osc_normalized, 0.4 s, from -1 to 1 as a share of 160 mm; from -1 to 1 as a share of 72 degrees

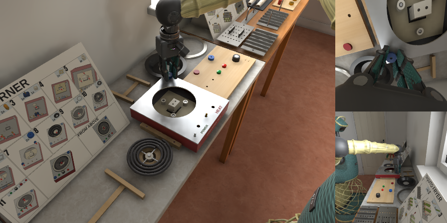R 749 -213 82, -1 0 -100, 53 85 0, 22. Camera 355 396 664, 37 -57 -74, -83 -56 1

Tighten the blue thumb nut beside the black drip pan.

[0.000, -0.006, -0.001, -0.003, -0.002, -0.619, 0.79]
